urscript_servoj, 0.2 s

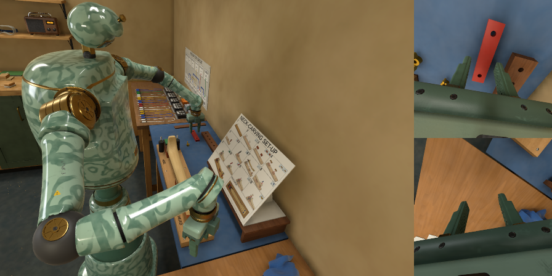R joints 26 68 -25 108 111 -119 100, 380 -427 1079, 0 -1 -100, 56 83 -1, 53. L joints 64 59 -98 61 111 -65 -55, 434 514 910, 0 0 -100, 96 27 0, 42. Torso joints 489. Base. Camera 313 -816 1656, 13 85 -51, 99 -11 8
servoj([0.4575, 1.1916, -0.4438, 1.8806, 1.9376, -2.0736, 1.7523]) # right
rq_move(132) # right
servoj([1.1197, 1.0302, -1.7036, 1.0640, 1.9334, -1.1368, -0.9548]) # left
rq_move(158) # left
set_torso([0.489])
set_base([0.000, 0.000, 0.0000])

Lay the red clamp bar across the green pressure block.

servoj([1.0969, 0.9912, -1.6893, 0.9860, 1.9439, -1.1285, -1.0420]) # left
set_base([0.000, 0.000, 0.0001])
